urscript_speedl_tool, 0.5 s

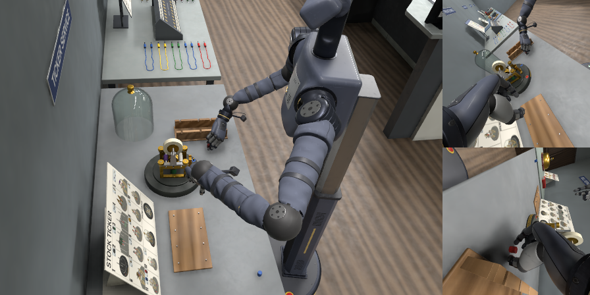R 45 1296 1335, -57 82 -6, 11 0 -99, 16, tips 15 25 124, 15 68 125, 6 44 74, -10 40 66, -22 39 60. L 12 1069 887, 0 100 0, 16 0 -99, 15, tips 15 -25 124, 15 -68 126, 6 -43 74, -10 -40 66, -21 -39 60. Base. Camera 1311, 5 70 71, 100 -8 0

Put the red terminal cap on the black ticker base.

speedl(in_tool([0.000, 0.000, 0.000, 0.00, 0.00, 0.00]), a=5) # right
rq_move(248) # right
set_thumb([0.000, 0.014, 0.000]) # right
set_index([0.002, -0.017, 0.000]) # right
set_middle([0.000, 0.000, 0.000]) # right
set_ring([0.000, 0.000, 0.000]) # right
set_little([0.000, 0.000, 0.000]) # right
speedl(in_tool([0.000, 0.000, 0.000, 0.00, 0.00, 0.00]), a=5) # left
rq_move(215) # left
set_thumb([0.000, 0.000, 0.000]) # left
set_index([0.000, 0.000, 0.000]) # left
set_middle([0.000, 0.000, 0.000]) # left
set_ring([0.000, 0.000, 0.000]) # left
set_little([0.000, 0.000, 0.000]) # left
set_base([0.000, 0.000, 0.000])
